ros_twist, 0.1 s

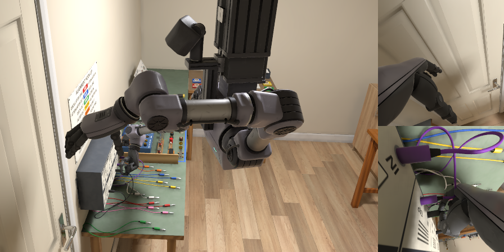R 408 -516 936, 75 65 -16, -39 23 -89, 0, tips 13 41 106, 21 54 111, 5 45 63, -12 43 56, -28 40 51. L 502 367 1620, 13 -18 -98, -98 15 -16, 96, tips 15 12 123, 26 -105 124, 5 -106 125, -16 -106 122, -40 -102 103. Base. Camera 482 1174 2103, -23 -86 -47, -97 23 4

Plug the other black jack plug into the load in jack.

right_twist: {linear: {x: -0.011, y: -0.002, z: -0.008}, angular: {x: 0.00, y: 0.00, z: 0.00}}
right_gripper: {position: 0.000}
right_thumb: {thumb_x: 0.000, thumb_y: 0.000, thumb_z: 0.000}
right_index: {index_x: 0.000, index_y: 0.000, index_z: 0.000}
right_middle: {middle_x: 0.000, middle_y: 0.000, middle_z: 0.000}
right_ring: {ring_x: 0.000, ring_y: 0.000, ring_z: 0.000}
right_little: {little_x: 0.000, little_y: 0.000, little_z: 0.000}
left_twist: {linear: {x: 0.000, y: 0.000, z: 0.000}, angular: {x: 0.00, y: 0.00, z: 0.00}}
left_gripper: {position: 0.096}
left_thumb: {thumb_x: 0.000, thumb_y: 0.000, thumb_z: 0.000}
left_index: {index_x: 0.000, index_y: 0.000, index_z: 0.000}
left_middle: {middle_x: 0.000, middle_y: 0.000, middle_z: 0.000}
left_ring: {ring_x: 0.000, ring_y: 0.000, ring_z: 0.000}
left_little: {little_x: 0.000, little_y: 0.000, little_z: 0.000}
cmd_vel: {linear: {x: 0.000, y: 0.000}, angular: {z: 0.00}}
